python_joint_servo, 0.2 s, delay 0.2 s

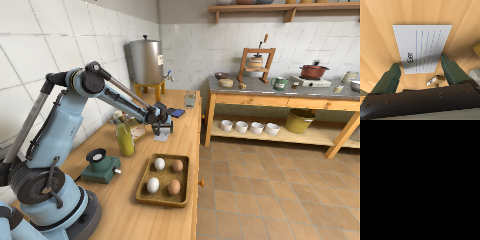R joints -10 43 137 16 69 -38, 501 142 17, 30 31 -90, -71 71 0, 86. Camera 67 -380 490, 64 57 -51, 67 -74 0
arm.servo_j([-0.172, 0.751, 2.387, 0.273, 1.210, -0.666])
arm.gripper.move(0.086)

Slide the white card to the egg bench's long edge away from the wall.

arm.servo_j([-0.079, 0.881, 2.265, 0.363, 1.276, -0.916])
